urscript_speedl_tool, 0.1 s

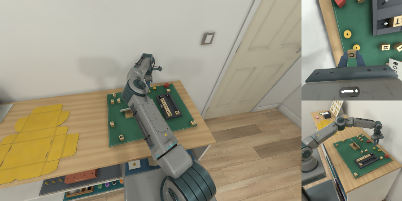R -21 638 773, 1 100 9, 19 9 -98, 25. Base. Camera 718, 0 72 69, 100 0 0

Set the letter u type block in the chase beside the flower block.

speedl(in_tool([0.096, 0.254, -0.033, -0.10, 0.04, -1.62]), a=5)
rq_move(220)
set_base([0.000, 0.000, 0.00])
